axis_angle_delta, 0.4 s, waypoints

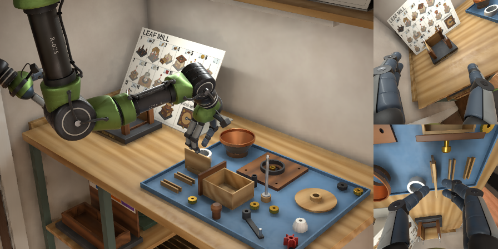R 495 -286 105, -7 20 -98, -100 -2 7, 24, tips 0 -21 145, 12 20 147, -12 20 147. L 306 134 211, 88 -10 -46, -37 -76 -54, 126, tips 0 75 145, 12 -74 147, -12 -74 147. Base. Camera -570 -1291 880, 64 63 -44, 69 -72 -3

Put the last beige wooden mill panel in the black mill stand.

right position: -0.1 0.0 -3.7; rotation: 0.76 0.66 0.00 0.5; gripper: 2.4; thumb: 0.0 0.0 0.1; index: 0.0 0.0 0.0; middle: 0.0 0.0 0.0
left position: 0.0 0.0 0.0; rotation: -0.92 0.40 0.00 0.1; index: 0.0 0.0 0.0; middle: 0.0 0.0 0.0
base: 0.0 0.0 0.0
